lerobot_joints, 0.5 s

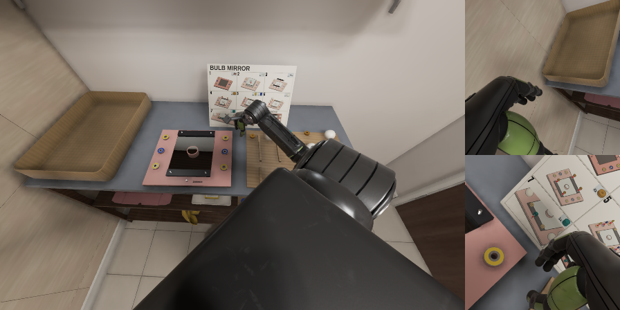R joints -3 39 11 111 23 -78 31, 429 -444 65, 1 1 -100, 89 -46 0, 35, tips 15 22 124, 23 72 125, 7 72 125, -10 40 66, -21 39 59. L joints 114 62 -73 111 86 -97 48, 441 273 451, 0 0 -100, -100 0 0, 96, tips 15 12 123, 21 -106 124, 4 -106 125, -13 -107 122, -28 -104 102. Torso joints 461. Base. Head -44 55. Camera 73 -50 619, 41 -40 -82, -69 -72 0
{"right_j1.pos": -2.9, "right_j2.pos": 38.6, "right_j3.pos": 11.5, "right_j4.pos": 110.8, "right_j5.pos": 22.6, "right_j6.pos": -78.1, "right_j7.pos": 30.9, "right_grip.pos": 37, "right_thumb_x.pos": 15.2, "right_thumb_y.pos": 22.1, "right_thumb_z.pos": 124.0, "right_index_x.pos": 23.4, "right_index_y.pos": 72.1, "right_index_z.pos": 125.2, "right_middle_x.pos": 6.6, "right_middle_y.pos": 72.3, "right_middle_z.pos": 125.0, "right_ring_x.pos": -9.8, "right_ring_y.pos": 40.2, "right_ring_z.pos": 66.3, "right_little_x.pos": -21.1, "right_little_y.pos": 38.8, "right_little_z.pos": 59.1, "left_j1.pos": 114.3, "left_j2.pos": 62.1, "left_j3.pos": -73.4, "left_j4.pos": 111.0, "left_j5.pos": 86.4, "left_j6.pos": -97.0, "left_j7.pos": 47.9, "left_grip.pos": 100, "left_thumb_x.pos": 15.1, "left_thumb_y.pos": 12.0, "left_thumb_z.pos": 123.1, "left_index_x.pos": 21.1, "left_index_y.pos": -105.7, "left_index_z.pos": 124.2, "left_middle_x.pos": 4.0, "left_middle_y.pos": -106.2, "left_middle_z.pos": 125.3, "left_ring_x.pos": -12.5, "left_ring_y.pos": -106.9, "left_ring_z.pos": 121.5, "left_little_x.pos": -28.1, "left_little_y.pos": -104.4, "left_little_z.pos": 102.2, "t1.pos": 461.0, "forward.pos": 0.0, "left.pos": 0.0, "turn_left.pos": 0.0, "pan.pos": -44.0, "tilt.pos": 55.1}

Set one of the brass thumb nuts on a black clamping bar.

{"right_j1.pos": -14.1, "right_j2.pos": 41.8, "right_j3.pos": 22.4, "right_j4.pos": 107.9, "right_j5.pos": 32.4, "right_j6.pos": -69.2, "right_j7.pos": 21.5, "right_grip.pos": 37, "right_thumb_x.pos": 15.3, "right_thumb_y.pos": 21.9, "right_thumb_z.pos": 124.0, "right_index_x.pos": 23.9, "right_index_y.pos": 72.0, "right_index_z.pos": 124.9, "right_middle_x.pos": 6.5, "right_middle_y.pos": 72.4, "right_middle_z.pos": 125.0, "right_ring_x.pos": -9.8, "right_ring_y.pos": 40.2, "right_ring_z.pos": 66.5, "right_little_x.pos": -21.3, "right_little_y.pos": 39.3, "right_little_z.pos": 58.8, "left_j1.pos": 114.2, "left_j2.pos": 62.0, "left_j3.pos": -73.5, "left_j4.pos": 110.9, "left_j5.pos": 86.3, "left_j6.pos": -97.0, "left_j7.pos": 47.9, "left_grip.pos": 100, "left_thumb_x.pos": 15.1, "left_thumb_y.pos": 12.0, "left_thumb_z.pos": 123.1, "left_index_x.pos": 21.1, "left_index_y.pos": -105.7, "left_index_z.pos": 124.2, "left_middle_x.pos": 4.0, "left_middle_y.pos": -106.2, "left_middle_z.pos": 125.3, "left_ring_x.pos": -12.5, "left_ring_y.pos": -106.9, "left_ring_z.pos": 121.5, "left_little_x.pos": -28.1, "left_little_y.pos": -104.4, "left_little_z.pos": 102.2, "t1.pos": 461.1, "forward.pos": 0.0, "left.pos": 0.0, "turn_left.pos": 0.0, "pan.pos": -43.8, "tilt.pos": 55.0}
